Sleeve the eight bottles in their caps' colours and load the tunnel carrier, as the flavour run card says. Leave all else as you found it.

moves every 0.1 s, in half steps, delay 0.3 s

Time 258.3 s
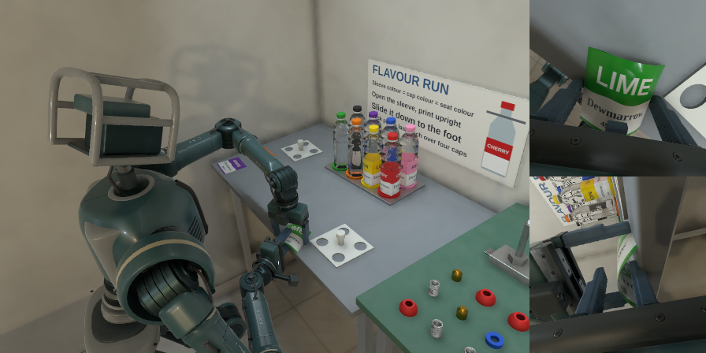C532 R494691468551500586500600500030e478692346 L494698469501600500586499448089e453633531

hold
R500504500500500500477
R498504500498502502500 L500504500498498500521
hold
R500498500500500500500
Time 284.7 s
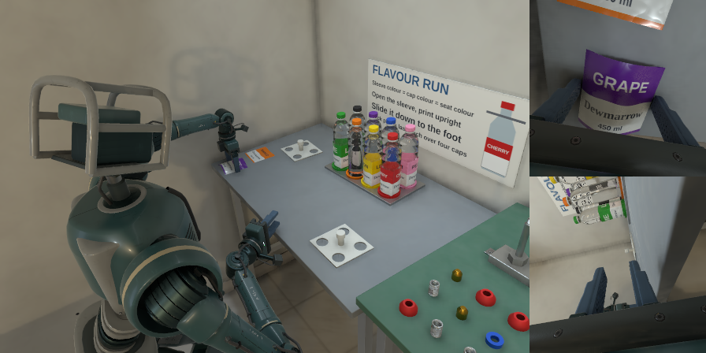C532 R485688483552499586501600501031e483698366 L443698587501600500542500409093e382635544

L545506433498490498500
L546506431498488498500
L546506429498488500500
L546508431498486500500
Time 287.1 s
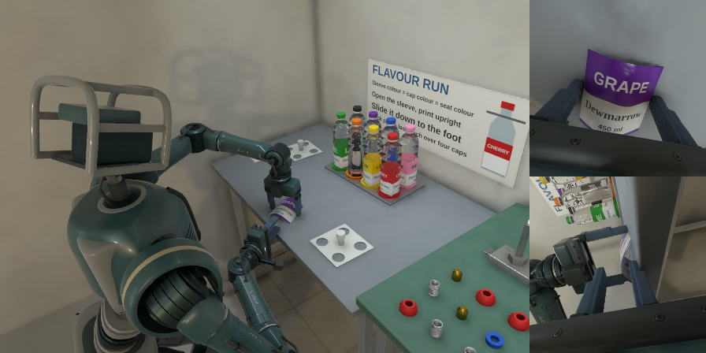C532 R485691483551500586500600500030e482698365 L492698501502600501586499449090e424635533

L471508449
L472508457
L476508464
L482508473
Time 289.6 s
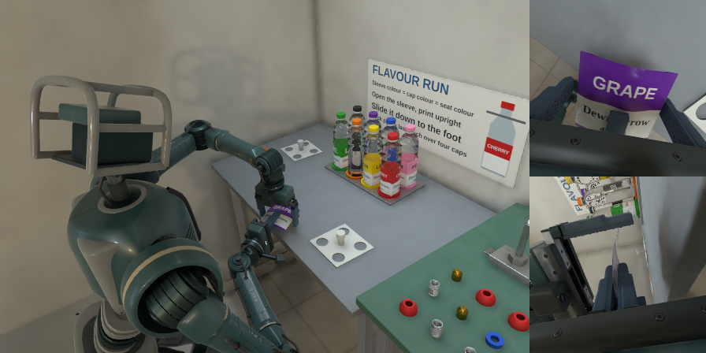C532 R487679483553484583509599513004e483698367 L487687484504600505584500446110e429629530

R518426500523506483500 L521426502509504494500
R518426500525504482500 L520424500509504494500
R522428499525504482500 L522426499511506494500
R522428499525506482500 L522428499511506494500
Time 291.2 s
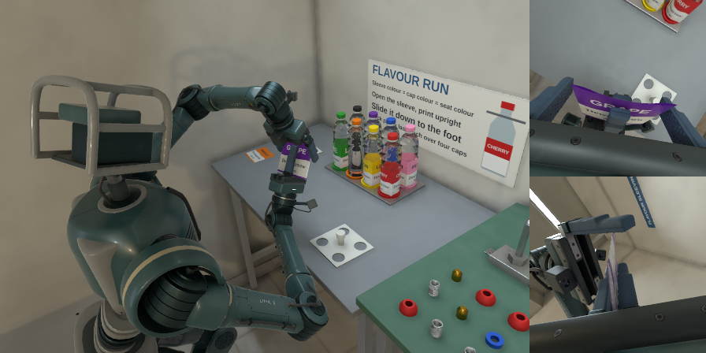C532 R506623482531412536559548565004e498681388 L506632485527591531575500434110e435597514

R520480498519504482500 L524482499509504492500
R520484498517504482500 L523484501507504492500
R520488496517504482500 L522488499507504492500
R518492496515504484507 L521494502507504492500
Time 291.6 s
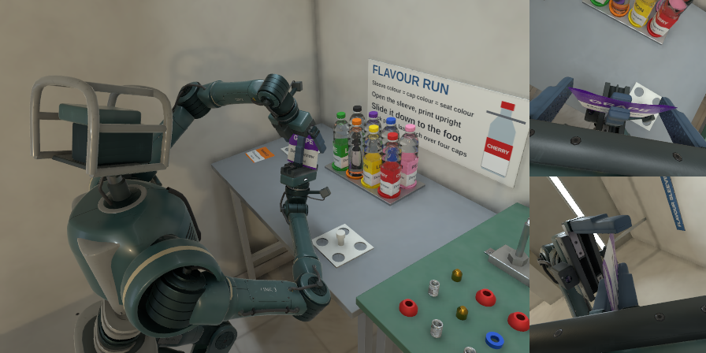C532 R511616482517403518567524570004e500673397 L513625484534587536572501431110e437594509

R516494499514504487500 L520496500505504493500
R514496499512504489500 L518498500505502495500
R508498498509502492500 L510500500503502497500
R504500499
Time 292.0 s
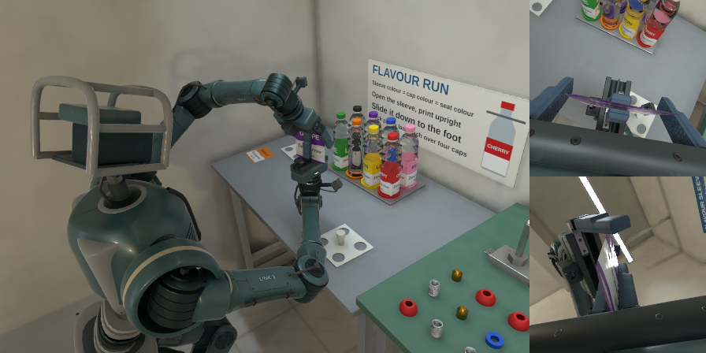C532 R515614481504400505571507570011e500667404 L518623485539583539570500429110e438593507

hold
hold
L502498498
R500500500500500500514 L503498495498502500492
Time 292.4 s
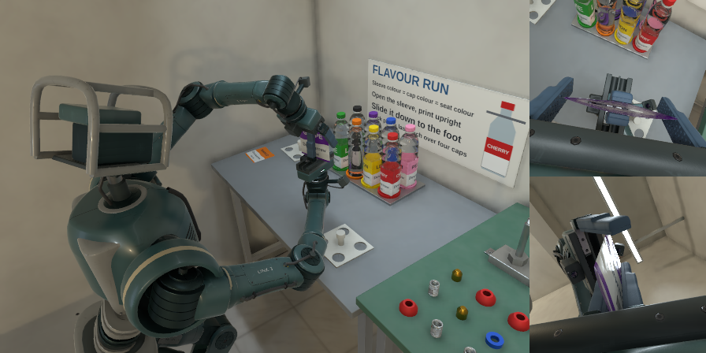C532 R517613481499400500572500569011e499665407 L519623484541582540569500428110e438593507

hold
L502500500500500500500
L500500500
hold
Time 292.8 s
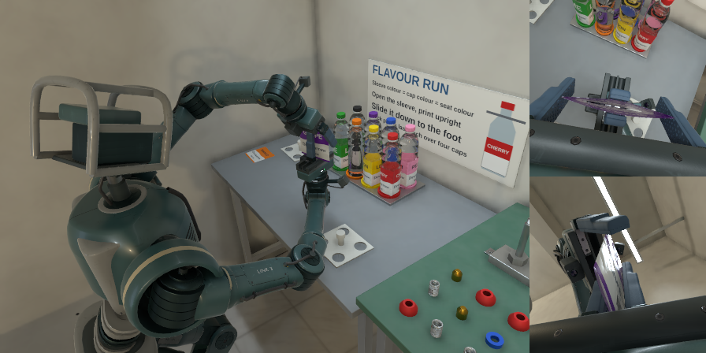C532 R517613481500400500572500569023e499665407 L520623484542582539569500427102e439593506

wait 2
R500502500500500500527
hold
R500500500
hold
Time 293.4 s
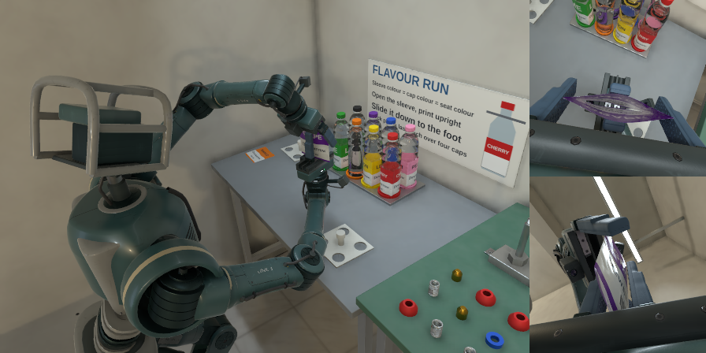C532 R517613481500400500572500569025e499665407 L520623484542582539569500428102e439593506

hold
hold
L500500500500500500496
R500502500
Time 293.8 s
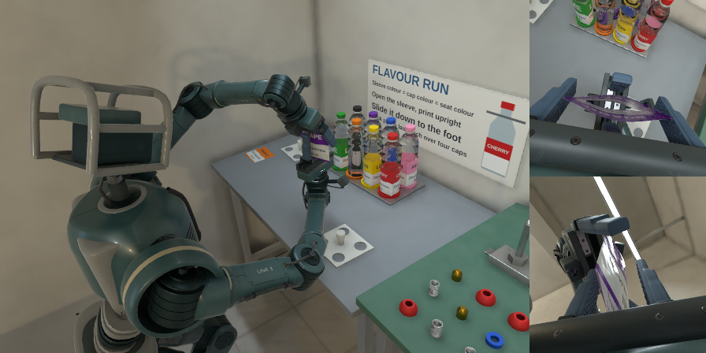C532 R517613481500400500572500569052e499665407 L520623484542582539569500428102e439593506

R500504500
R500504500
R500504500
R500506500
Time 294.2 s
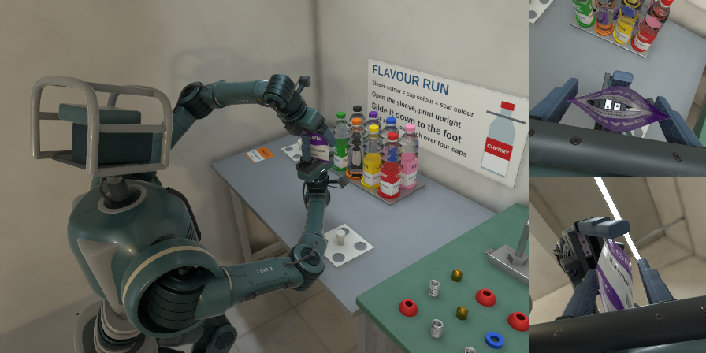C532 R517614480500400500572500569052e499665407 L520623484542582539569500428098e439593506

R500506500
hold
hold
hold
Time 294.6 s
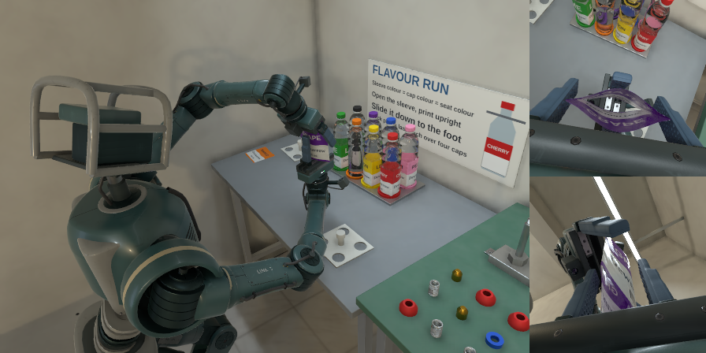C532 R517615480500400500572500569052e499665407 L520623484542582539569500428098e439593506

R500502500 L500494500
R500506500500500500518 L500486500
R500510500 L500474500
R500512500 L500464500
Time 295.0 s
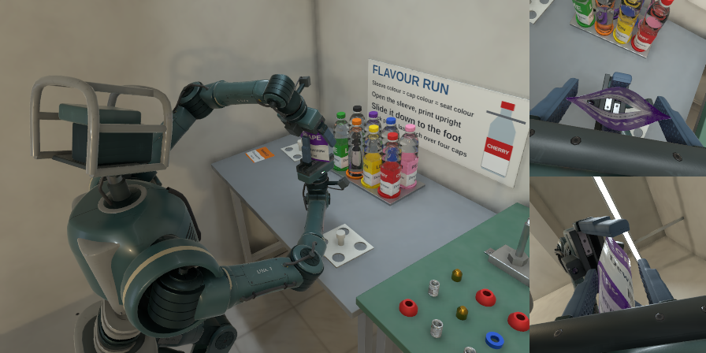C532 R517615480500400500572500569052e498666407 L520622484542582539569500428098e439593506

R500512500 L500454498
R500512500 L500448498
R500514500 L500448500
R500514498498500502500 L503450503500502500500
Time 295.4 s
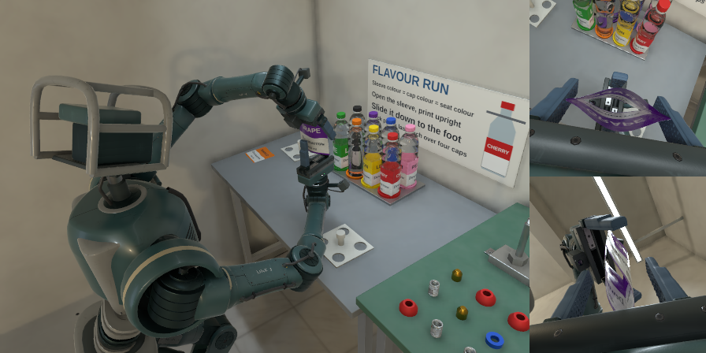C532 R517617481500400500572500569070e498666408 L520615484542582539569500428098e438590504

R497512486497500505500 L506462509500506500500
R494512471493502508480 L509474514500510500500
R487510450490502512500 L515492521500518500500
R483508430485500516500 L518508529500522500500
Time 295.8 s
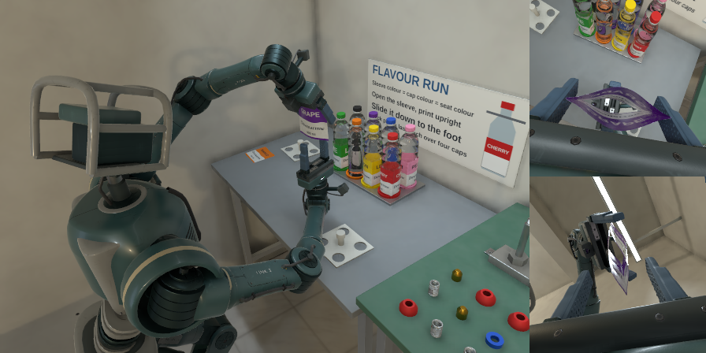C532 R517620480501400501572501569070e497667407 L520605484542582539568500427098e438587500

R484508417481500518500 L522520536500526500500
R487508409482502520500 L527526539500532498500
R492508404482502522500 L527530541500534498500
R499508402482500522500e497506370 L525530542500532500500
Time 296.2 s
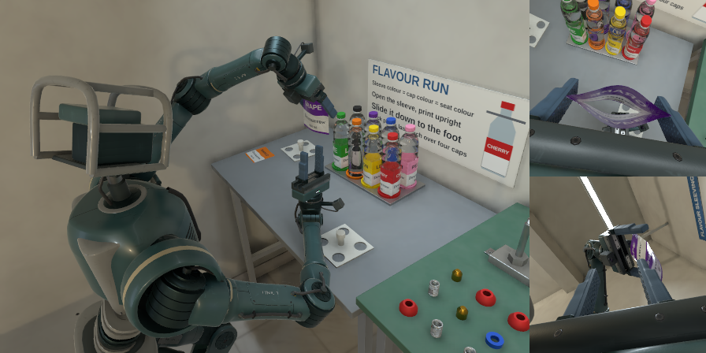C532 R514623465513402513572518567050e503677383 L524605491548582531555500416098e437589505

R508510402482500520500e493490371 L527530539500532500500
R518512404480502521500e487478372 L527530541500532500500
R526512404480502523500e481464373 L526530544500532500500
R533512405482500522500e477448376 L525530542500532500500
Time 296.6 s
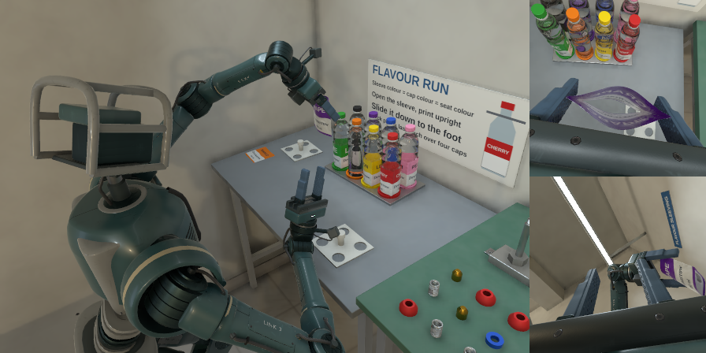C532 R514625444530408527567540562050e502679354 L530611500555582518532500405098e436597513

R535514407482500522500e472432379 L522526536500530500500
R538516408480502523500e465416385 L519522531500526500500
R534514409480502523500e460400398 L513516524500520500500
R528514412482502520500 L510512516500512500500
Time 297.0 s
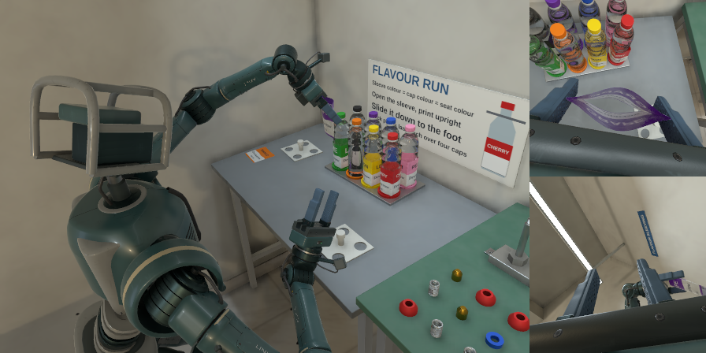C532 R521628423545420540559560554050e497668326 L535618509557582505509500400098e436603517

R518510433487502515500 L506506507500506500500
R512506452492502510500
R507504476497502505500
R502502491
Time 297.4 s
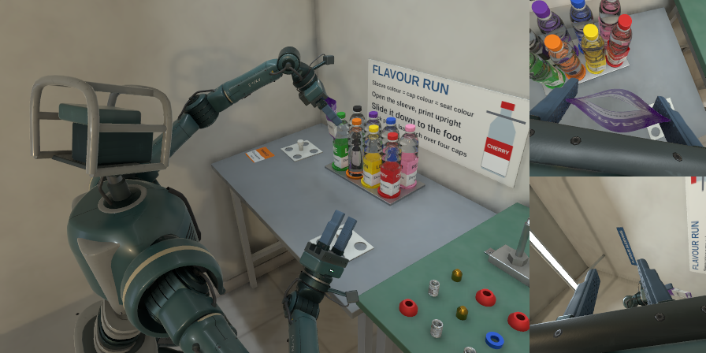C532 R527631405556434550550575544050e488646306 L538621513557582499498500400098e438606517

hold
R500500500500500500500
hold
L498500502 B501500499
L495500503 B501501498
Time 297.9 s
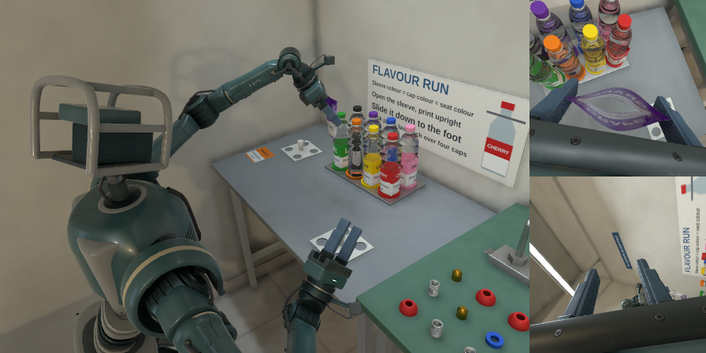C532 R528632402558436551548577542050e486642304 L538621513557582499498500400098e438606517

L491500504500498500500 B502501496
L487500507 B502501495
L487500507500498500500 B503501493
L484500510500496500500 B504502491
L478500513500494500500 B505502489
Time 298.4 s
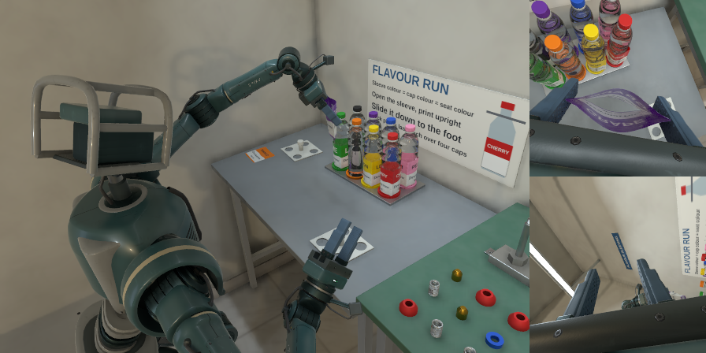C532 R528632402558436550549577542050e485642304 L537621513557582499498500400098e438606519

L476500513 B506503488
L474500514500496500500 B506503487
L471500517500494500500 B507503486
L467500517500492500500 B507503484
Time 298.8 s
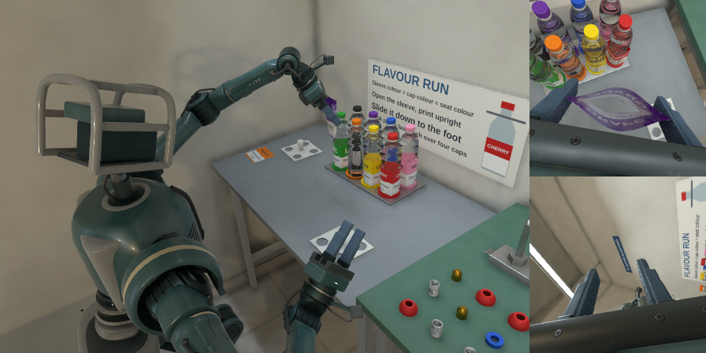C532 R529632399560436548550577540050e483642303 L538621513558582499498500400098e438606523

L465500518500492500500 B508504483
L463500520500494500500 B508504481
L462500523500492500500 B509504480
R500500500 L460500521500492502500 B510504480
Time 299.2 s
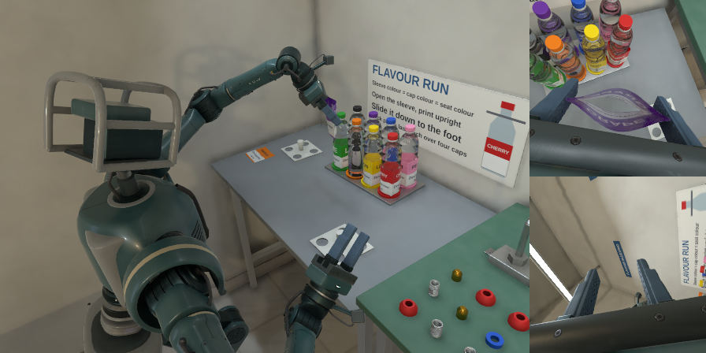C532 R531632396562436545552577538050e480642302 L537621513558582499499500400098e440607530

L456500522500492502500 B510505479
L454500524498492500500 B510505478
L454500524498490500500 B510505477
L454500524500490500500 B511505477
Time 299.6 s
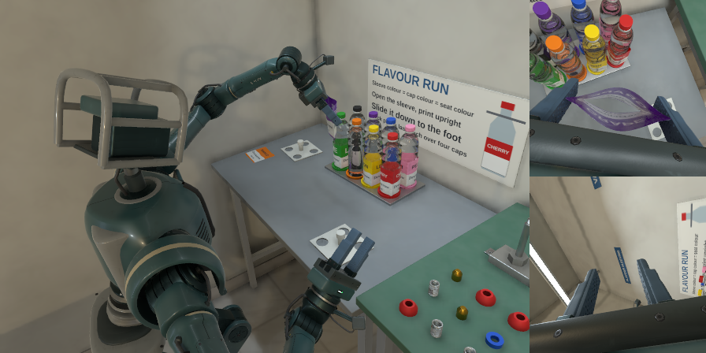C532 R532632392565436541554577535050e476642301 L537621513557582499498500400098e443607537

L454500524500490500500 B511505476
L452500525500490500500 B511505476
L450500525500492502500 B511505476
L450500525500492502500 B511505476
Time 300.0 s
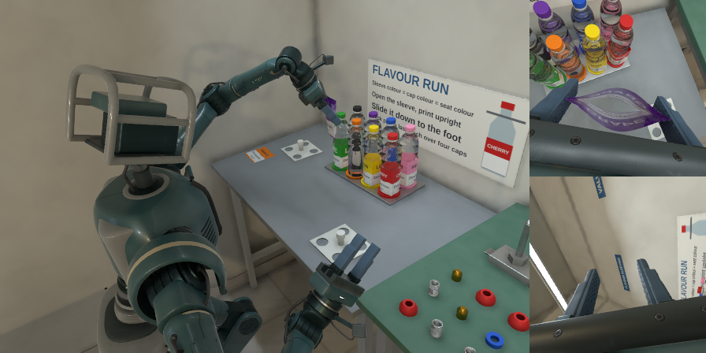C532 R534632387567436537556577531050e471642300 L537621513558582499499500400098e446609545

L452500525500490500500 B511505476
L452500525500490500500 B511505476
L454500524500490500500 B511505476
L454500524500490502500 B511504477
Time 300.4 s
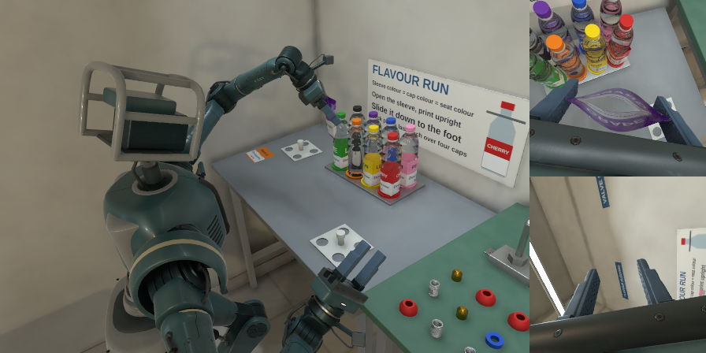C532 R535631381570436532558577526050e466642300 L537621513558582499498500400098e451610551

L454500524500492502500e461502519 B511504477
L456500524500492500500 B510505478
L458500521500492500500 B510505479
L460500521500492500500 B510504480
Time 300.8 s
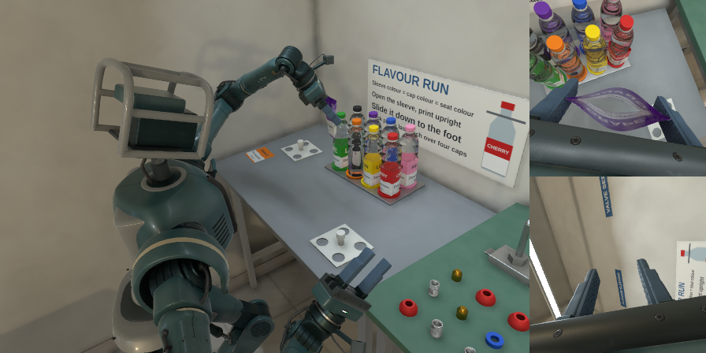C532 R536631376572436526560577522050e461642299 L538621513557582499498500400098e456611556

L461500521500492502500 B509504481
L463500520500492502500 B508504481
L465500520500492500500 B508504482
L468500515500494500500 B507503484
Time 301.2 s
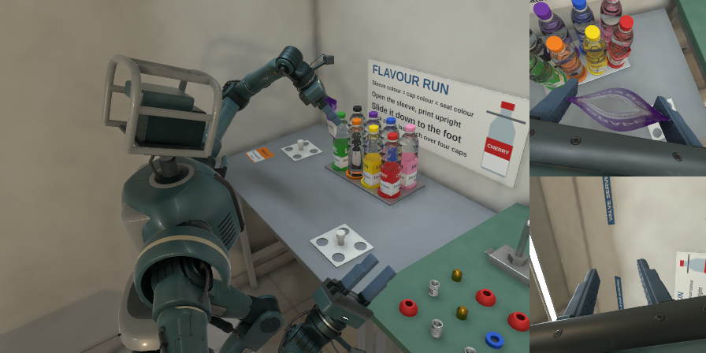C532 R536632371574436522561577518050e457642300 L538621513557582499498500400098e461613559

L470500515500494500500 B507503486
L472500514 B506503487
L476500513500496500500 B505503488
L480500510500496502500 B505502489
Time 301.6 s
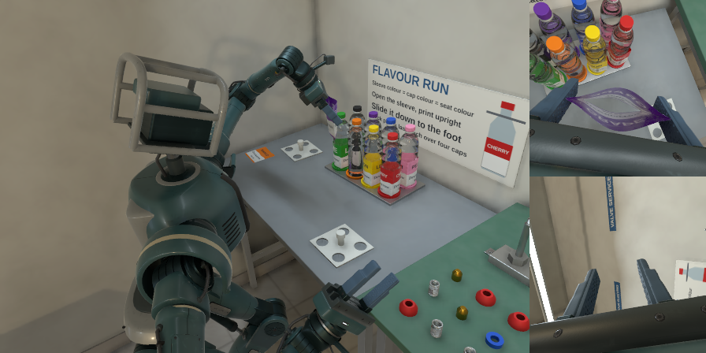C532 R536632368575436518562577515050e453642300 L538620513558582499499500400098e465615562

L483500508500496502500 B504502491
L487500507500496500500 B503501493
L487500507 B503501495
L493500504 B502501496
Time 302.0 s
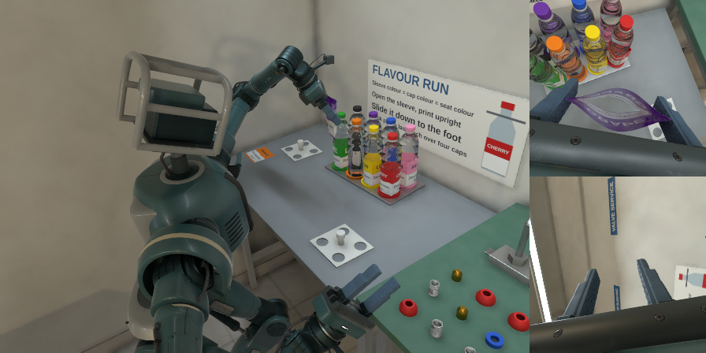C532 R536632365575436516563577513050e451642300 L538621513557582499498500400098e468616563

L498500502
hold
L498500500
hold
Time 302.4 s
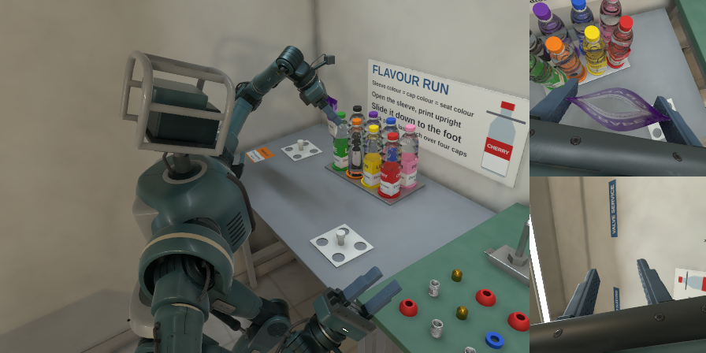C532 R536632364575436515563577512050e450642300 L538621513557582499498500400098e469617564

hold
hold
L504500509
L510498520500502500500
L518494535500504500500
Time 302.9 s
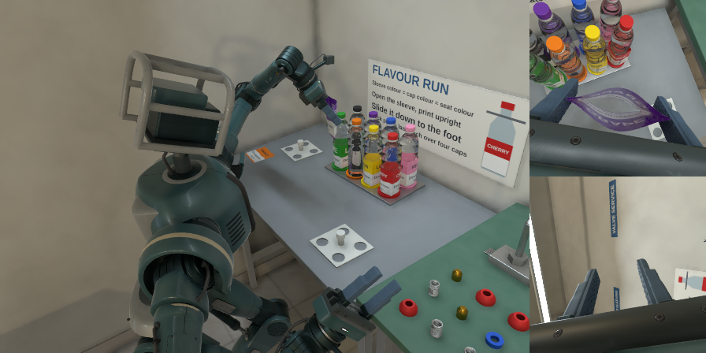C532 R536631364575436515563577512050e450642300 L538621513557582499498500400098e469617564

L525492548500506500500
L531488561500508500500
L536486570500510500500
L538484574500510500500
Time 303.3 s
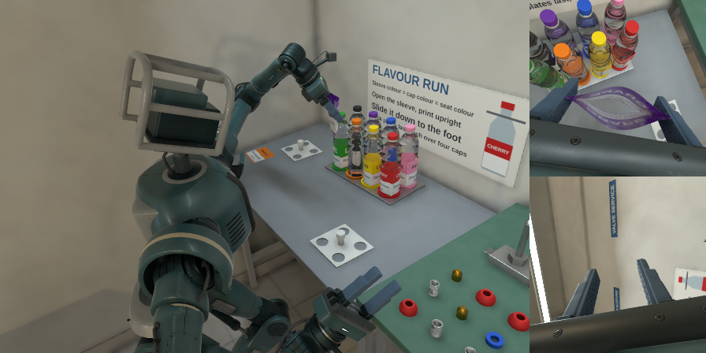C532 R536631364575436515563577512050e450642300 L541620520557582497495500400098e467619565

L538486574500508500500
L538488574500508498500
L538494574500508498500
L538502572502508500500
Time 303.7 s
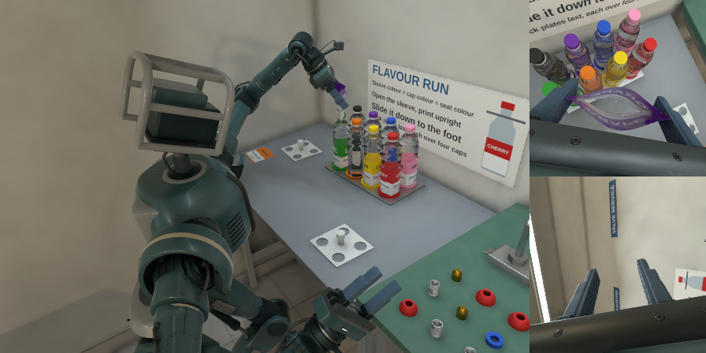C532 R536631364575436515563577512050e450642300 L549616536556582493488500401098e467620565

L537510570502508500500
L531516561500508500500
L525520552500508500500
L518516537e500496498
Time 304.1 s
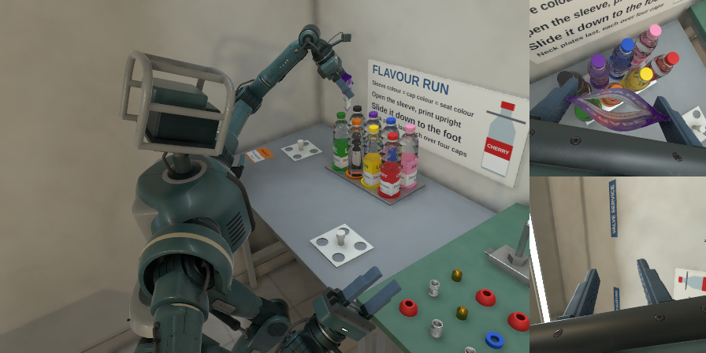C532 R536632364575436515563577512050e450642300 L557617552556582489482500402098e470620564

L513512522502502498500
L506504509
hold
hold
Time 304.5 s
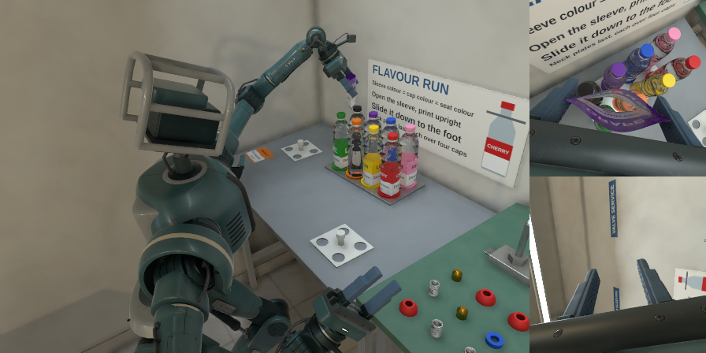C532 R536632364575436515563577512050e450642300 L562620561556582487478500403098e471619564

hold
hold
hold
L498500500
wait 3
L507502494504500501500
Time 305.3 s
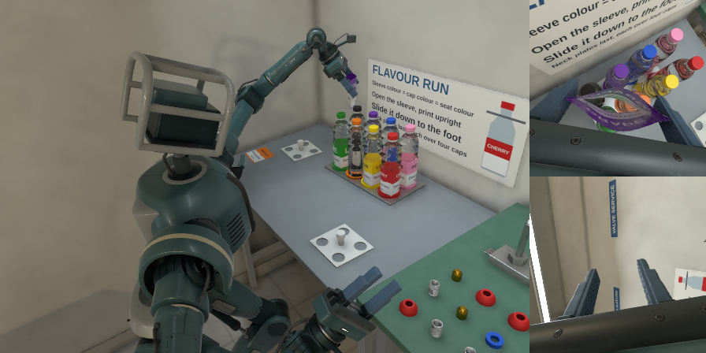C532 R536631364575436515563577512050e450642300 L562621561556582487478500403098e470619564

L516506488510502500500
L528512478518504498500
L535514472526504496500
L542516468530504496500
L544518466530504496500
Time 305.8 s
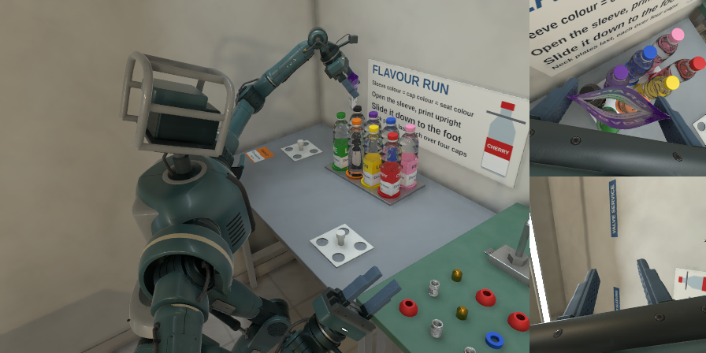C532 R536632364575436515563577512050e450642300 L564621560556582491477506403098e473619563

L540518469528504496500
L535516474524504497500
L525516484516502499500
L514516497508500500500
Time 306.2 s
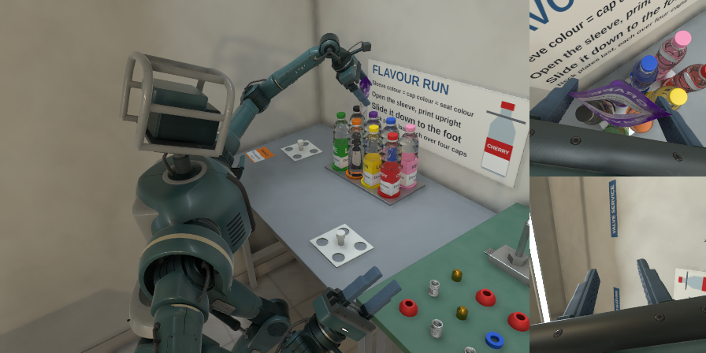C532 R536632364575436515563577512050e450642300 L573625553558581507474527407098e478618560

L507516503
L504516507498500500494
L502516510488500503500
L502514510481500506500
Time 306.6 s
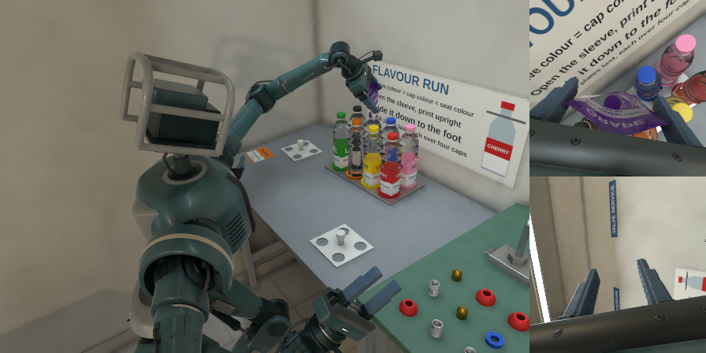C532 R536631364575436515563577512050e450642300 L578629550559579515473537411098e481618559

L503512512475502507500
L504512511469500509500
L504512511469500509500
L504514509472500510500
